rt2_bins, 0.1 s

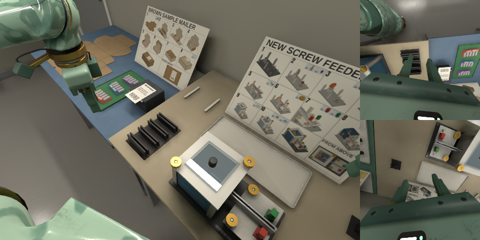R 366 -219 1111, 0 0 -100, -15 99 0, 60. L 349 370 1061, -1 0 -100, 64 76 0, 35. Base. Camera 133 31 1381, 59 26 -76, 39 -92 0

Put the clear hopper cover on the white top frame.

1 128 128 128 128 128 128 116 128 128 128 128 128 128 174 128 128 128
